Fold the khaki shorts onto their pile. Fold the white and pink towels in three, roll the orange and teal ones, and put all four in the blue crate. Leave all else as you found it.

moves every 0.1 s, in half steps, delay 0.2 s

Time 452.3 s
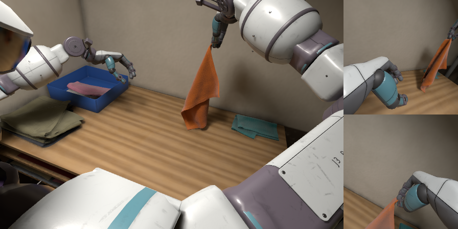C536 R550556461499596528532474591000t521554652i530570654m506557653e594545324 L459608471565570471451509413045t521475653i530409655m506410655e331611389

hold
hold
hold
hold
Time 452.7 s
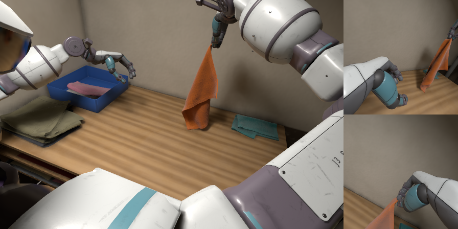C536 R550556461499596528532474591000t521554652i530570654m506557653e594545324 L459608471565570471451509413045t521475653i530409655m506410655e331611389

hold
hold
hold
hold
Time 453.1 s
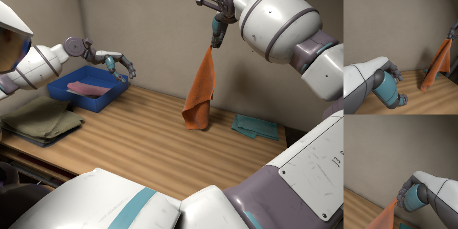C536 R550556461499596528532474591000t521554652i530570654m506557653e594545324 L459608471565570471451509413045t521475653i530409655m506410655e331611389

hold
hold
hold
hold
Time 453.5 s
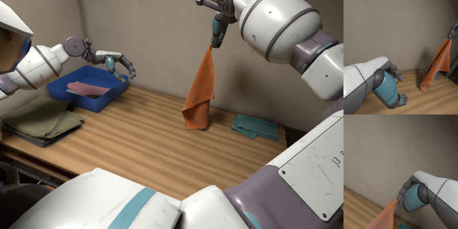C536 R550556461499596528532474591000t521554652i530570654m506557653e594545324 L459608471565570471451509413045t521475653i530409655m506410655e331611389

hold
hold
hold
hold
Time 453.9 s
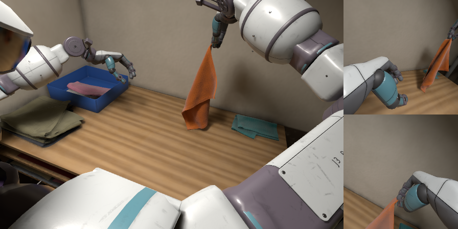C536 R550556461499596528532474591000t521554652i530570654m506557653e594545324 L459608471565570471451509413045t521475653i530409655m506410655e331611389

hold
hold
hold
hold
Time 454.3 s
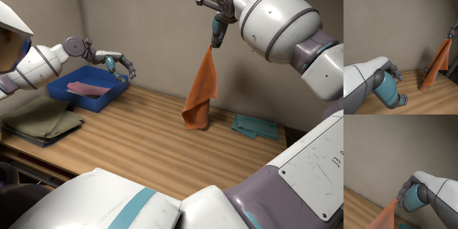C536 R550556461499596528532474591000t521554652i530570654m506557653e594545324 L459608471565570471451509413045t521475653i530409655m506410655e331611389

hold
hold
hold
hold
